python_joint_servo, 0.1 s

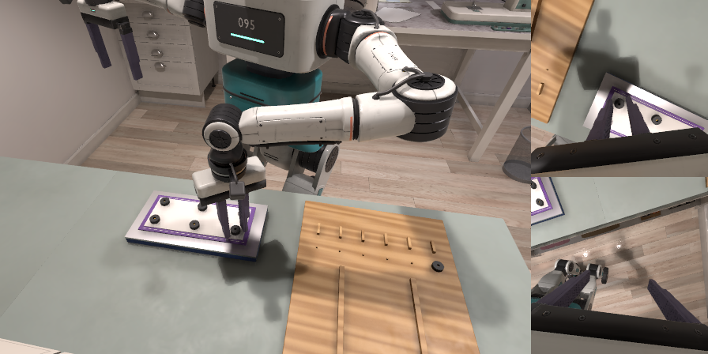R joints 121 80 -92 129 -67 108 -127, 299 -329 230, 0 0 -100, 0 -100 0, 128. L joints 91 42 -99 104 -91 82 120, 451 181 49, 0 0 -100, 85 -53 0, 29. Torso joints 324. Base. Camera 766 479 587, -61 -42 -67, -57 82 0
right.servo_j([2.113, 1.394, -1.601, 2.249, -1.167, 1.894, -2.220])
right.gripper.move(0.128)
left.servo_j([1.595, 0.733, -1.730, 1.811, -1.584, 1.425, 2.094])
left.gripper.move(0.029)
torso.move(0.324)
base.move(0.000, 0.000, 0.000)

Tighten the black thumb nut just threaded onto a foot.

left.servo_j([1.586, 0.728, -1.718, 1.804, -1.585, 1.439, 2.520])
left.gripper.move(0.000)
